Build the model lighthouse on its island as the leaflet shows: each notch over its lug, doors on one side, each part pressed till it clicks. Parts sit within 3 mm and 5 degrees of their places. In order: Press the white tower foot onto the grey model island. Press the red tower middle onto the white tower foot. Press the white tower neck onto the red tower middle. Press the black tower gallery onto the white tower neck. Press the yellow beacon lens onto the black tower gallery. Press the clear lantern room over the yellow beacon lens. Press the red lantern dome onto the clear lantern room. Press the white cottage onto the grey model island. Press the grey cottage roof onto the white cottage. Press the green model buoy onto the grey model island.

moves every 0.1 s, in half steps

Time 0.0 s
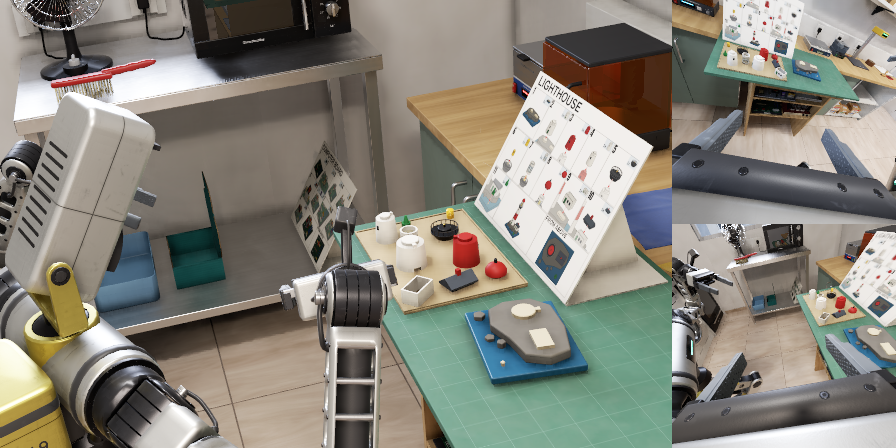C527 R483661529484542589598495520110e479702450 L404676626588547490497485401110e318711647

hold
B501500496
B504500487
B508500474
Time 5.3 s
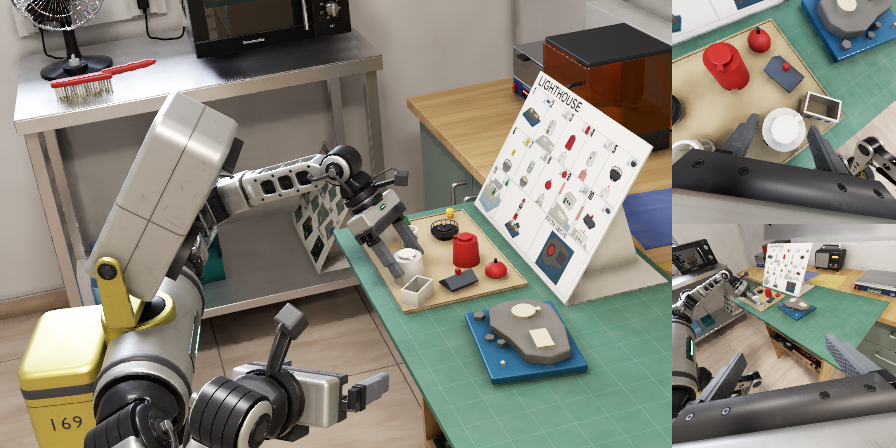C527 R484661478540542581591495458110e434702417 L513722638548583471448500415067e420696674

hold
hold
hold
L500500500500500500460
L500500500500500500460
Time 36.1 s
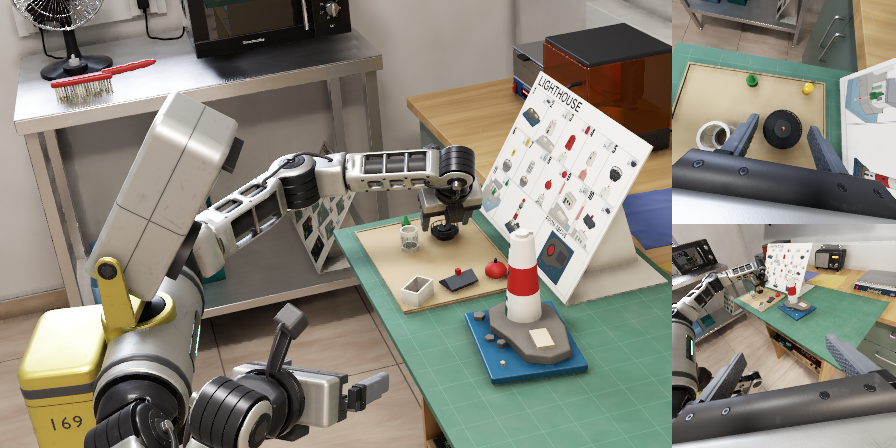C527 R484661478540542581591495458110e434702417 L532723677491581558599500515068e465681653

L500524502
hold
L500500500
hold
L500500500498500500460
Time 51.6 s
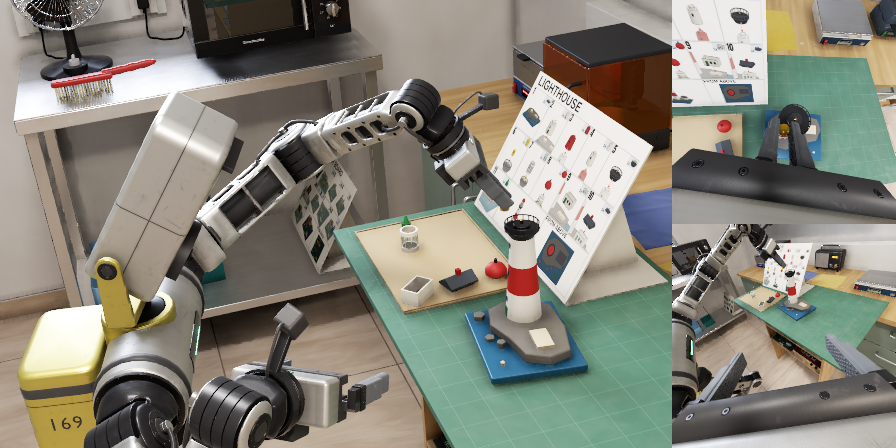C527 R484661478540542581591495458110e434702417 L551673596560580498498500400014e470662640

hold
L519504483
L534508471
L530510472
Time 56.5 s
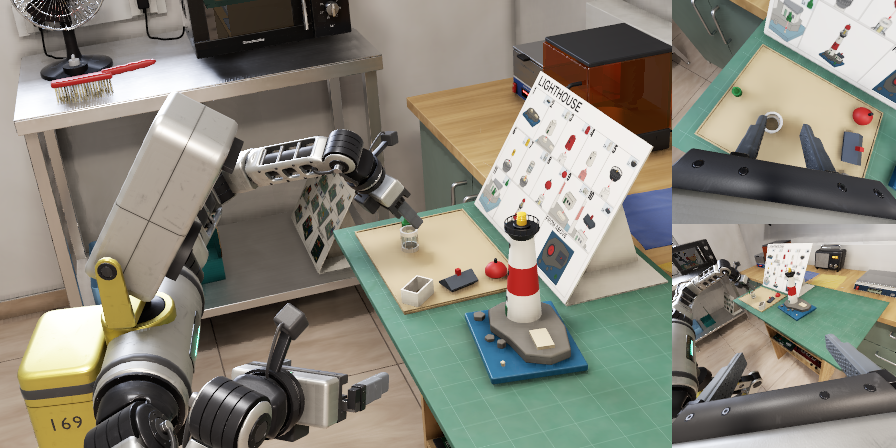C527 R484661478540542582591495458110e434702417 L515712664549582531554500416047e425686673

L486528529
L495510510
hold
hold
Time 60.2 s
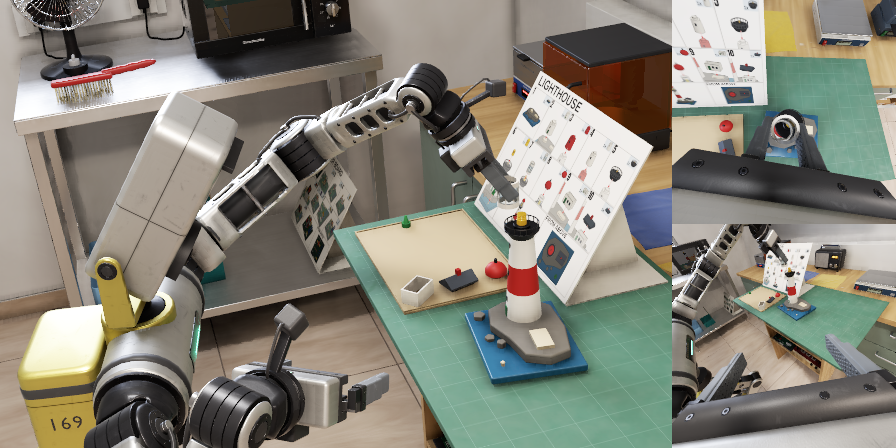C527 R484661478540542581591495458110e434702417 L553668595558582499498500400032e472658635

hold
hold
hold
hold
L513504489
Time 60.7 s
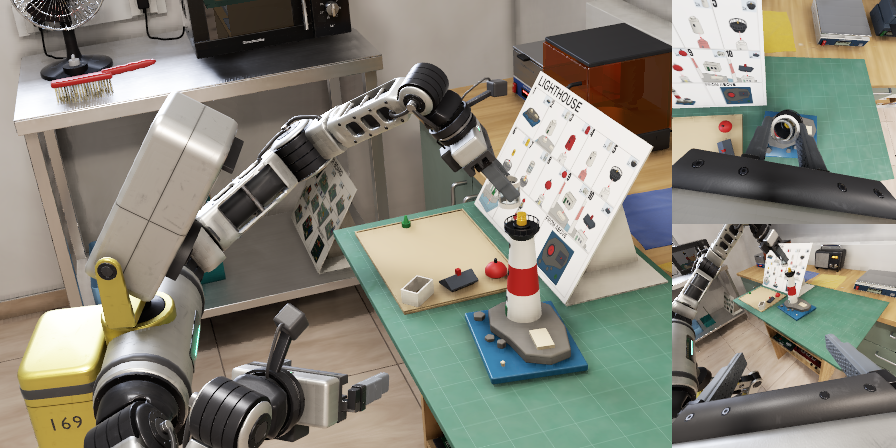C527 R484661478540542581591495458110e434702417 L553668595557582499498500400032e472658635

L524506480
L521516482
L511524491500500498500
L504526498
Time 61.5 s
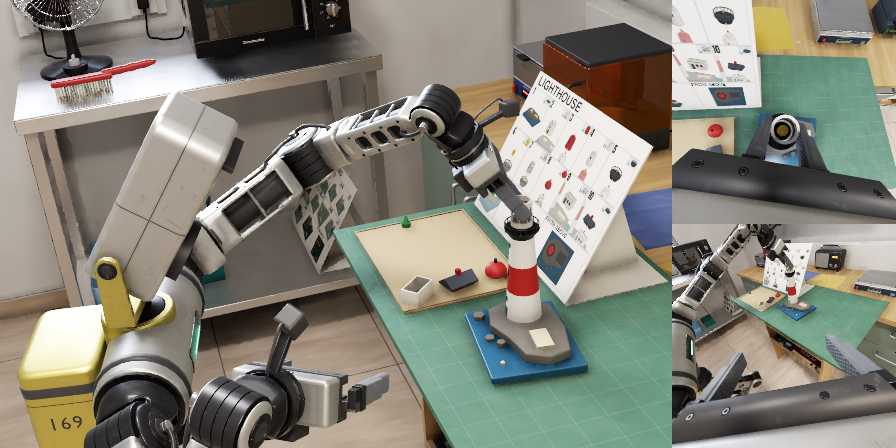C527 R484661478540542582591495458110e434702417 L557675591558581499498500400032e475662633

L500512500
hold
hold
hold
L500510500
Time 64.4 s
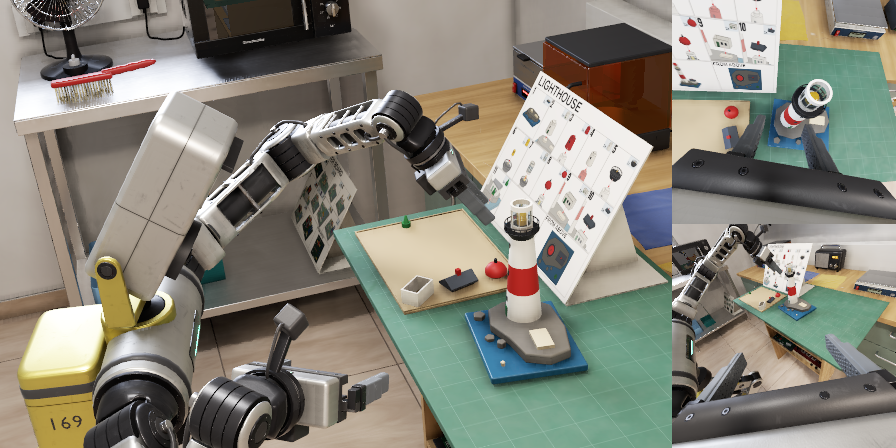C527 R484661478540542582591495458110e434702417 L542680601559581502504500400051e465665648

L483578571500488500500
L496578574500488502500
L510576575500486502500
L520574574500486500500
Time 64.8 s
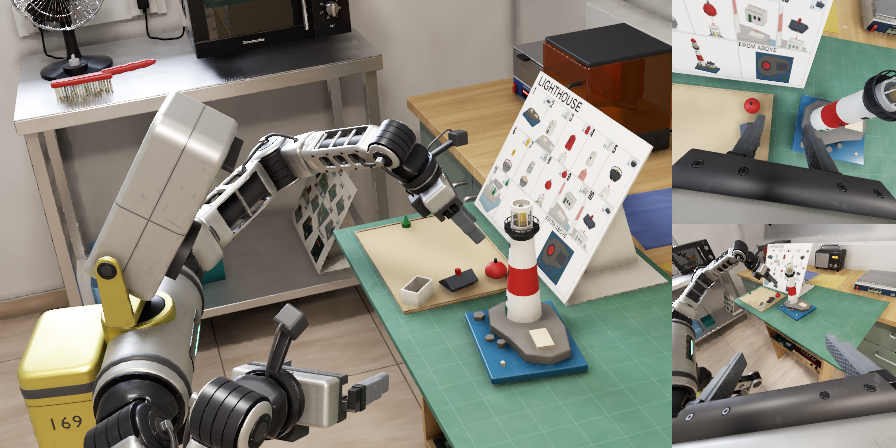C527 R484661478540542582591495458110e434702417 L541696617558581508513500401051e458674658

L529572572500488500500
L533570571502488500500
L530566558502490500500
L521556540500494498500
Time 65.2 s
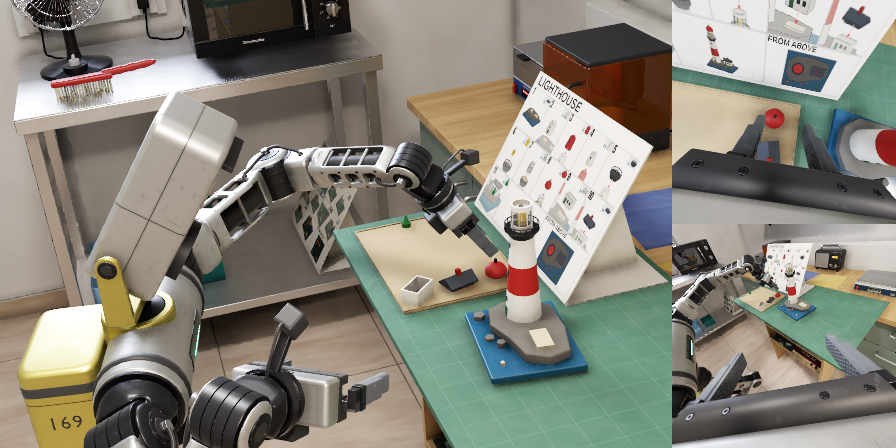C527 R484661478540542582591495458110e434702417 L548712632557581513522500402051e456681661

L510534521500496498500
L503510508
L500500500
hold
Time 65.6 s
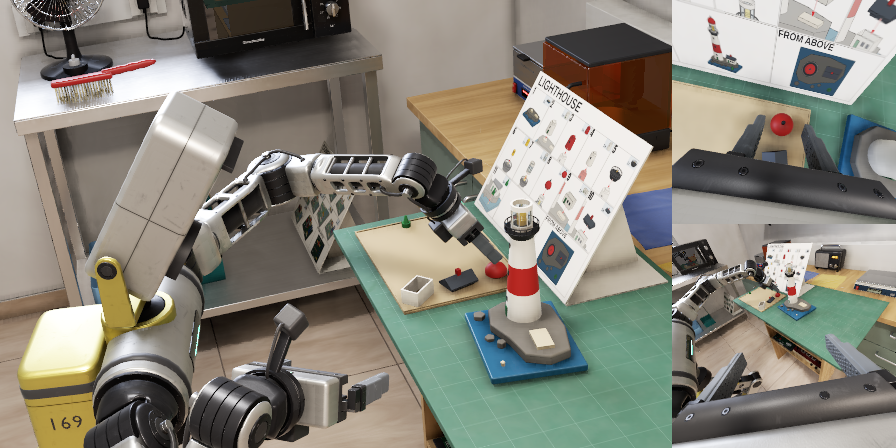C527 R484661478540542582591495458110e434702417 L549716634557581514524500403051e455682662

L502504500
L510522501
L518542503e508506495
L516548503
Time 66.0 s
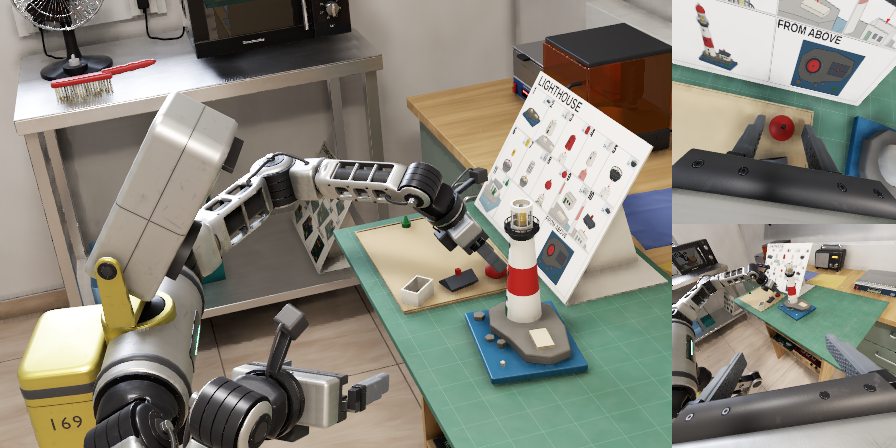C527 R484661478540542581591495458110e434702417 L551721635557581514524500403051e456683661

L510540503
L504524500
hold
hold
L498500500500500500460
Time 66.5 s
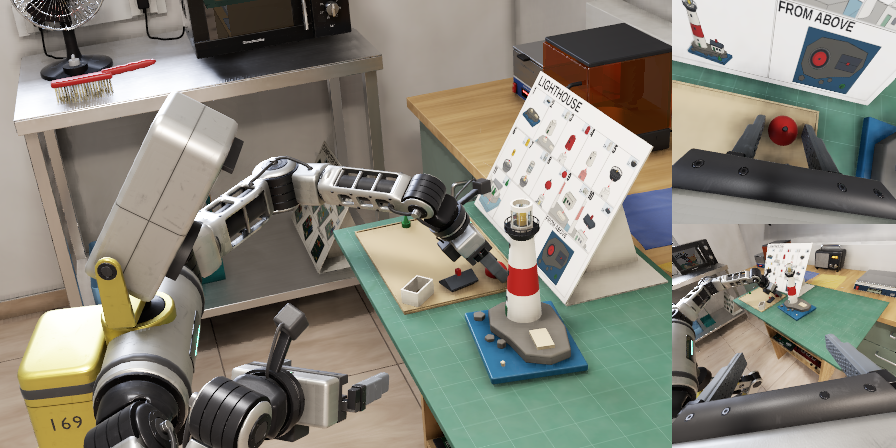C527 R484661478540542581591495458110e434702417 L552726635557581514524500403051e457685661

L500500500500500500460
L500500500500500500460
hold
L500494500
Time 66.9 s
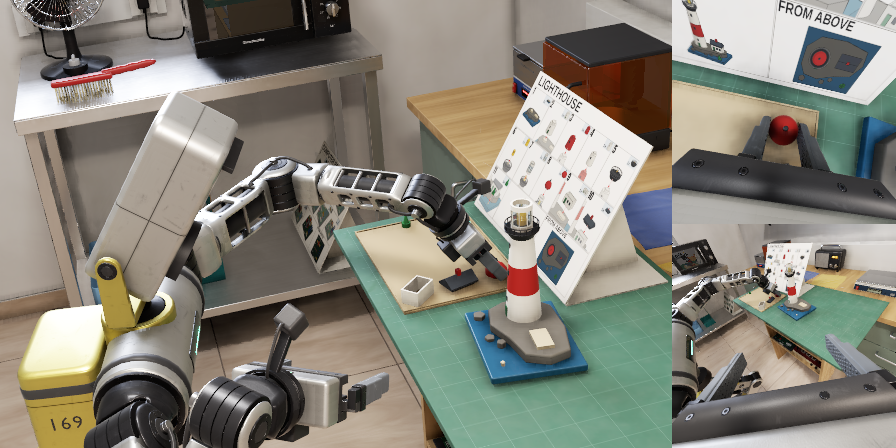C527 R484661478540542582591495458110e434702417 L552726635557581514524500403037e457685661

L502470496
L505440490500502500500
L508418479500506500500
L515408467500510500500
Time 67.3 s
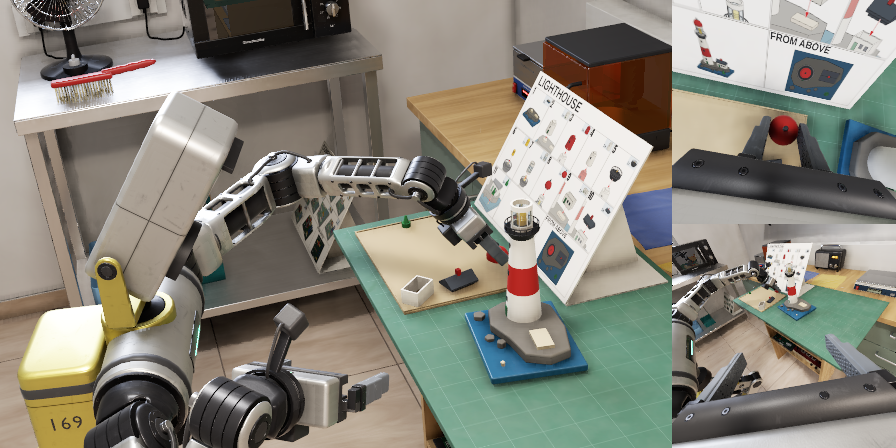C527 R484661478540542582591495458110e434702417 L553715633558581513522500402037e458681659

L519404457500512502500
L522404454500512500500
L522406452500510500500
L522408452500510500500e532450452
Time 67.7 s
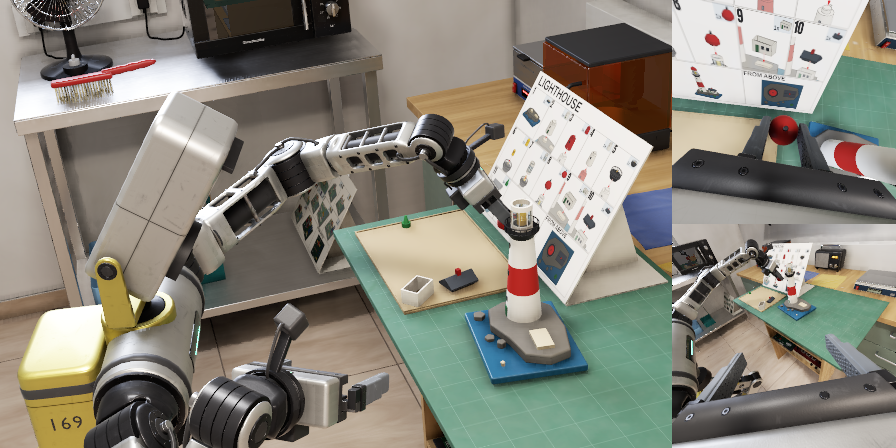C527 R484661478540542581591495458110e434702417 L557694623558581508513500401037e465673651

L524410446500510498500
L526412442502512498500
L529420434502512500500
L530426428500510500500
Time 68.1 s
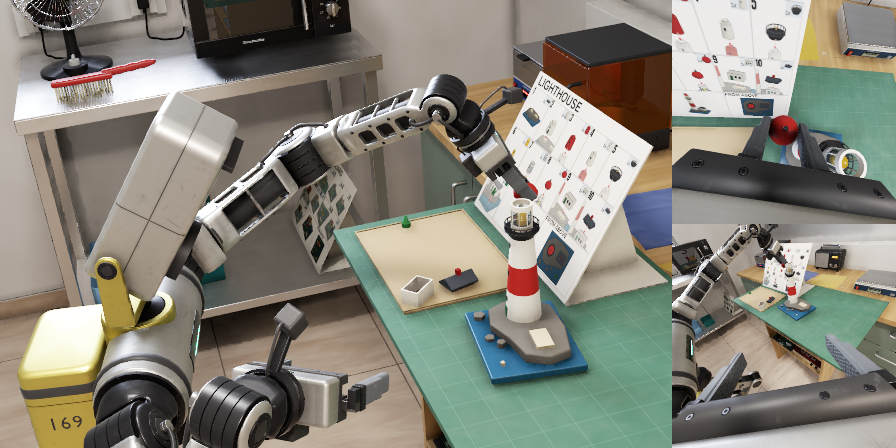C527 R484661478540542581591495458110e434702417 L563676610558581503505501400037e473663637

L522434421500510498500
L510448421500510498500
L486476441
L469502466500502500500
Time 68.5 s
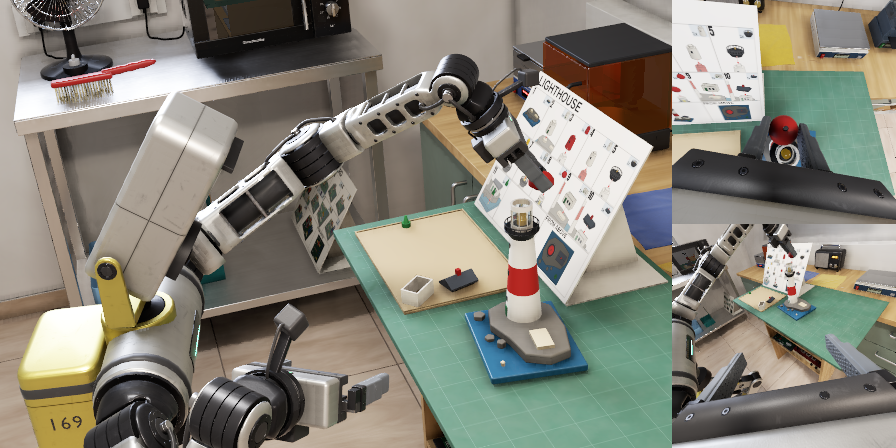C527 R484661478540542582591495458110e434702417 L565665594559581500498501400037e476656624

L473512486
L486508493
L496504498
hold
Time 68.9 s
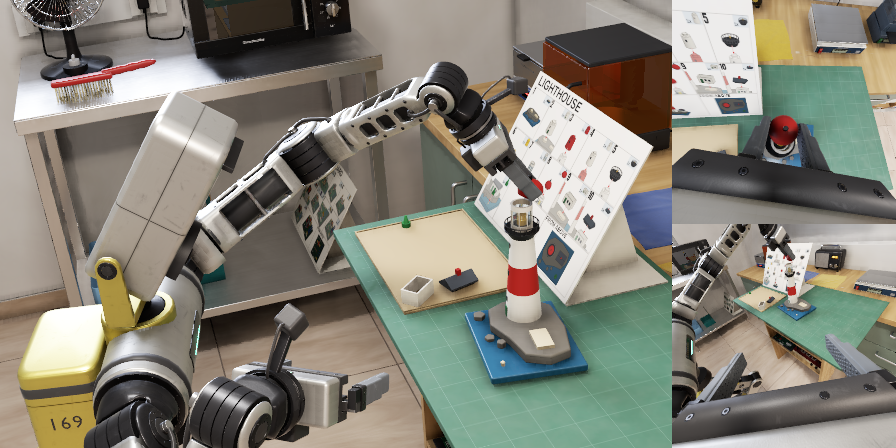C527 R484661478540542582591495458110e434702417 L561667593559581499498501400037e475657627

hold
hold
L488504497
L477508492
L478508494
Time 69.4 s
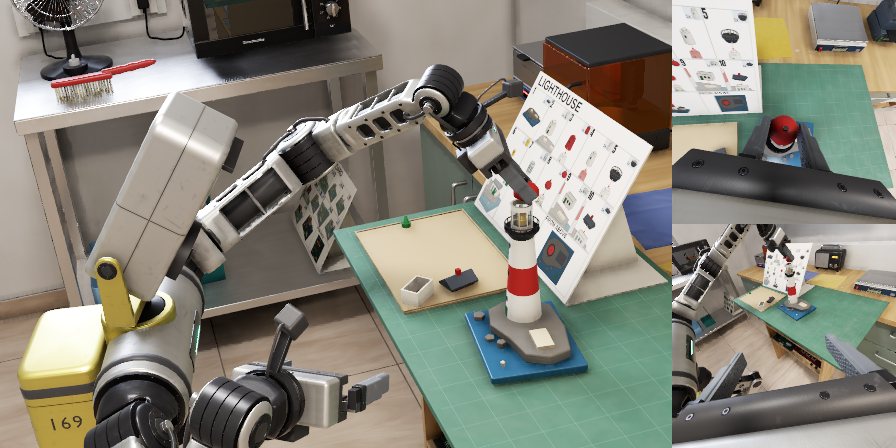C527 R484661478540542582591495458110e434702417 L558668592559581499498501400037e474657630

L490508497
L496510500
L498510500
L500510500
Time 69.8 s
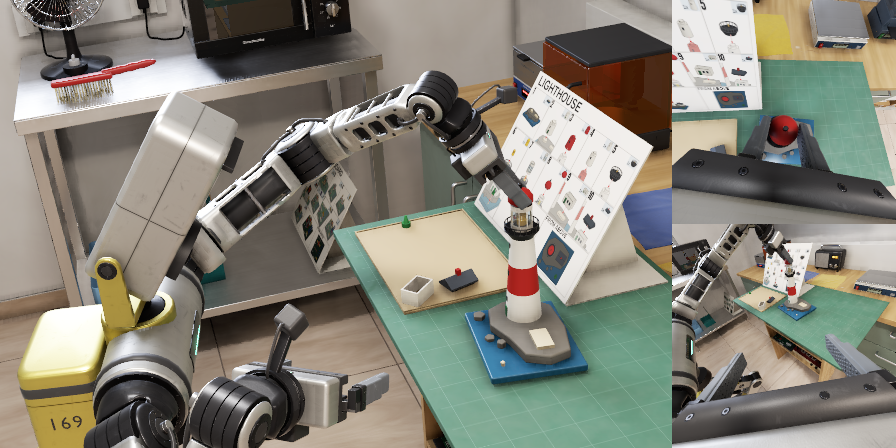C527 R484661478540542582591495458110e434702417 L557669591559581499498501400037e474658632

L502510500
L502512500
hold
hold
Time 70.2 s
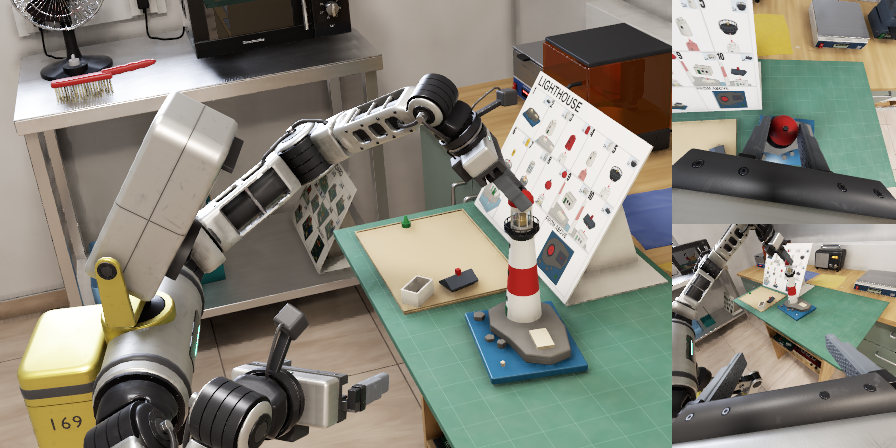C527 R484661478540542582591495458110e434702417 L557670591559581499498501400037e474659632

hold
L500510500
L500516500
L500524500
L500530500
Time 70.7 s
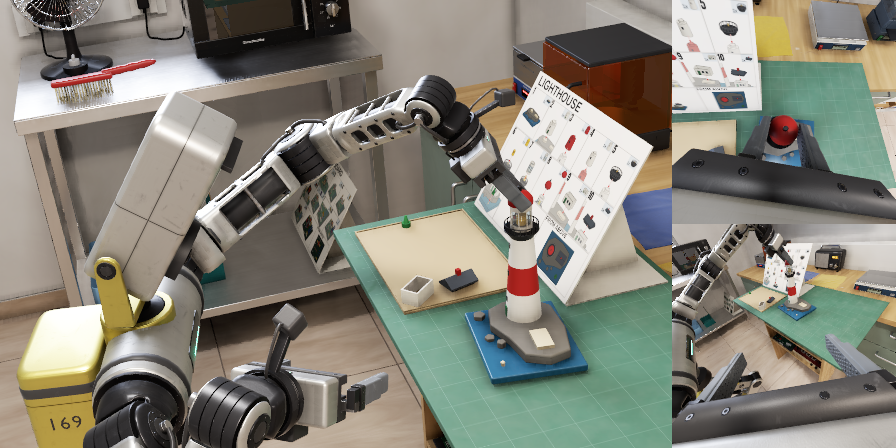C527 R484661478540542582591495458110e434702417 L557670591561579499498501400037e474659633

hold
hold
L500514500
L500500500
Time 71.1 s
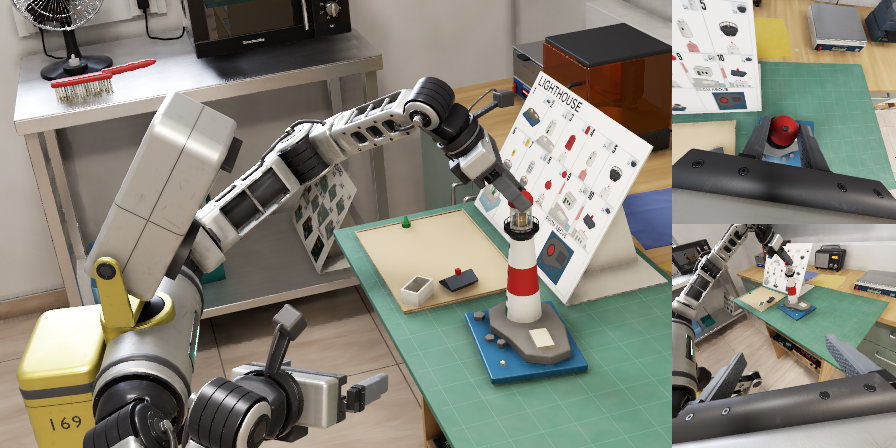C527 R484661478540542582591495458110e434703417 L557671591561579499498501400037e474659633

L500496500
hold
hold
hold
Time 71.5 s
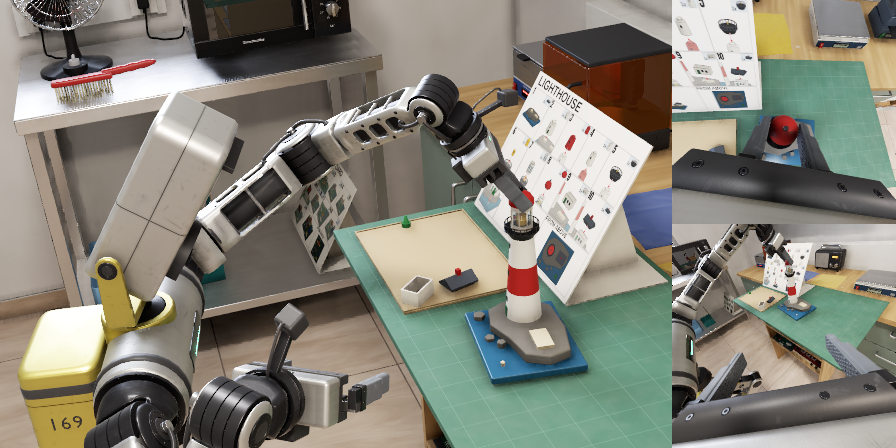C527 R484661478540542582591495458110e434702417 L557671592559581499498501400037e474659632

L498496498500502500530
hold
hold
hold
L494500502
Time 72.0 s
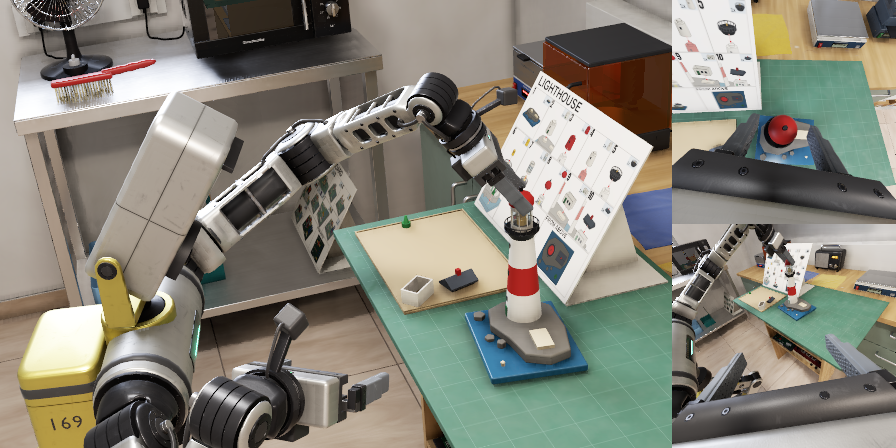C527 R484661478540542582591495458110e434702417 L557670591559581499497501400067e474659632

L468496504
L437494507
L418512520500510500500
L415538534500522502500
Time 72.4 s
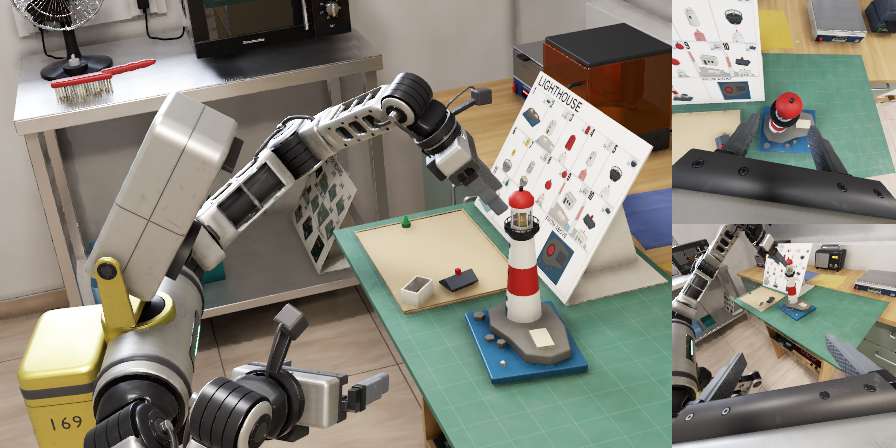C527 R484661478540542582591495458110e434702417 L545670593559580497494501400067e469660641

L424562546500528504500
L436574549500530504500
L444582552500530504500
L448582554500528504500e425554566
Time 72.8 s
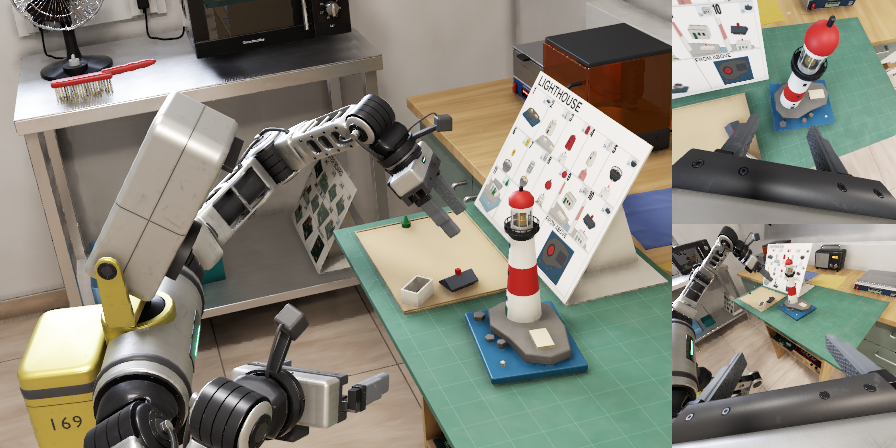C527 R484661478540542582591495458110e434702417 L531685604556581485474501404067e456672659

L450582554500528504500e422550556
L450584552500530502500e416546548
L452584553500530502500e415542540
L452582551502528502500e419536530
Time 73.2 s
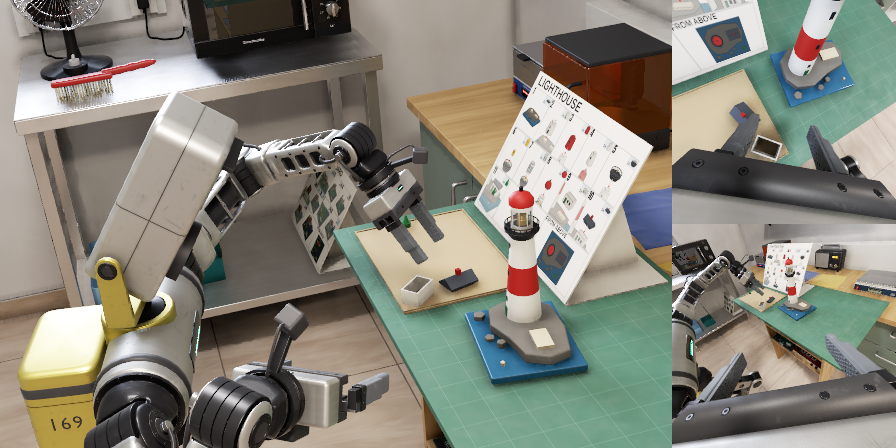C527 R484661478540542582591495458110e434702417 L522701614551582475456500410067e438682670

L459578543502524502500e432532521
L470568532500518502500
L485540519500510502500
hold
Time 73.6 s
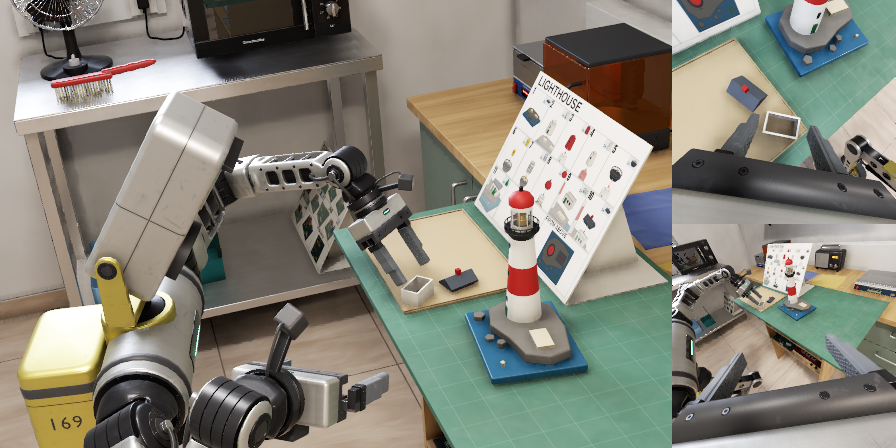C527 R484661478540542582591495458110e434702417 L514716622546583467442500419067e426687673

hold
hold
L506520494
L513538489
